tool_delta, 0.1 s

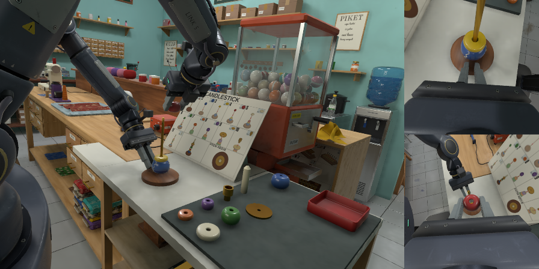R -70 110 705, -37 71 60, 85 0 53, 38. L -142 321 771, 53 76 -39, -59 0 -80, 13. Base. Camera 355, 2 26 97, 100 -9 0

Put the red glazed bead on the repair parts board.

R450511474500500500494 L495501506500499500499 B500500500
